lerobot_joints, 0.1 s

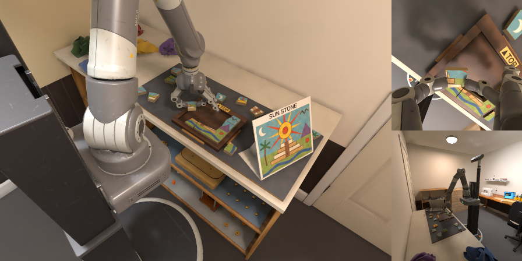R joints -41 25 -20 129 6 31 42, 442 156 882, 4 -2 -100, 79 -62 4, 31, tips 0 -30 158, 30 105 172, 0 25 160, -30 105 172. Torso joints 764. Base. Camera -64 -411 1570, 46 49 -74, 75 -66 3
{"j1.pos": -41.4, "j2.pos": 24.7, "j3.pos": -19.6, "j4.pos": 129.2, "j5.pos": 5.8, "j6.pos": 30.7, "j7.pos": 41.6, "grip.pos": 20, "thumb_x.pos": 0.0, "thumb_y.pos": -29.5, "thumb_z.pos": 157.7, "index_x.pos": 30.3, "index_y.pos": 105.3, "index_z.pos": 172.1, "middle_x.pos": 0.0, "middle_y.pos": 24.9, "middle_z.pos": 160.1, "ring_x.pos": -30.3, "ring_y.pos": 104.7, "ring_z.pos": 171.7, "t1.pos": 764.1, "forward.pos": 0.0, "left.pos": 0.0, "turn_left.pos": 0.0}

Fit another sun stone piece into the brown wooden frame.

{"j1.pos": -39.3, "j2.pos": 25.4, "j3.pos": -24.5, "j4.pos": 129.8, "j5.pos": 9.3, "j6.pos": 31.6, "j7.pos": 48.5, "grip.pos": 11, "thumb_x.pos": 0.0, "thumb_y.pos": -25.4, "thumb_z.pos": 155.9, "index_x.pos": 30.3, "index_y.pos": 108.0, "index_z.pos": 170.3, "middle_x.pos": 0.0, "middle_y.pos": 19.7, "middle_z.pos": 157.9, "ring_x.pos": -30.3, "ring_y.pos": 99.2, "ring_z.pos": 174.5, "t1.pos": 764.1, "forward.pos": 0.0, "left.pos": 0.0, "turn_left.pos": 0.0}
